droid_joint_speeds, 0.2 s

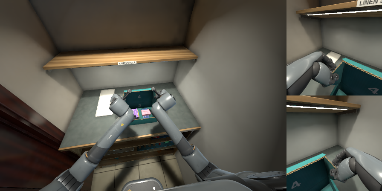R joints 7 14 -23 113 -17 -73 93, 602 -168 1032, 49 39 -78, 63 -77 1, 1, tips 18 41 122, 25 61 125, 6 57 123, -13 54 120. L joints 16 14 -38 107 -23 -80 109, 604 69 1031, 50 -38 -78, -62 -78 -3, 1, tips 18 -40 122, 25 -60 125, 6 -56 123, -13 -54 121. Torso joints 766. Base. Camera 130 -10 1525, 71 -9 -70, -13 -99 0

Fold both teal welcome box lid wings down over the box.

[-0.08, 0.11, -0.01, 0.10, 0.25, 0.19, -0.23, 1.00, 0.001, -0.006, -0.001, 0.001, 0.006, -0.001, 0.000, 0.000, 0.000, 0.000, 0.009, -0.001, -0.07, 0.12, -0.02, 0.13, 0.19, 0.23, -0.22, 1.00, 0.000, 0.000, 0.000, 0.000, 0.000, 0.000, 0.000, 0.000, 0.000, 0.000, 0.000, 0.000, 0.000, 0.000, 0.000, 0.00]
